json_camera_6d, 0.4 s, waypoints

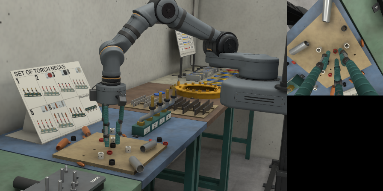R -115 155 1308, -3 98 21, -32 19 -93, 35. Base. Camera 475, 3 -98 -21
{"arm": {"position": [-0.115, 0.155, 1.308], "rotation": [0.947, 0.100, -0.307, -0.321, 0.191, -0.928], "gripper": 0.035}, "base": [0.000, 0.000, 0.000]}

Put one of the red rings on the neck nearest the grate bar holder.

{"arm": {"position": [-0.118, 0.187, 1.315], "rotation": [0.946, 0.102, -0.306, -0.321, 0.189, -0.928], "gripper": 0.035}, "base": [0.000, 0.000, 0.000]}
